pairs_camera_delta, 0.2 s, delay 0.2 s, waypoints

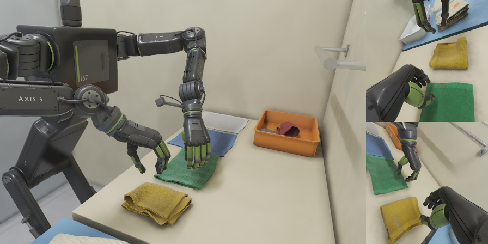R -83 113 664, 12 92 36, 97 -18 14, 24, tips 15 27 124, 21 66 125, 4 67 125, -12 67 122, -27 69 110. L 20 124 829, -6 92 39, -21 -39 89, 30, tips 15 -24 124, 21 -69 126, 4 -69 125, -12 -69 122, -27 -72 109. Base. Camera 1293, 5 -94 -34

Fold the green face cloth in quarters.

R: position x=+0 y=+0 z=+0 grip=+1 thumb thumb_x=+0 thumb_y=+0 thumb_z=+0 middle middle_x=+0 middle_y=+1 middle_z=+0 ring ring_x=+0 ring_y=+0 ring_z=+0 little little_x=+0 little_y=+0 little_z=+0 | L: position x=+15 y=+11 z=-8 rotation rx=+1.0 ry=-14.4 rz=-5.0 grip=+1 thumb thumb_x=+0 thumb_y=-1 thumb_z=+0 index index_x=+0 index_y=+0 index_z=+0 middle middle_x=+0 middle_y=+0 middle_z=+0 ring ring_x=+0 ring_y=+0 ring_z=+0 little little_x=+0 little_y=+1 little_z=+0 | base forward=+0 left=+0 turn_left=+0.0
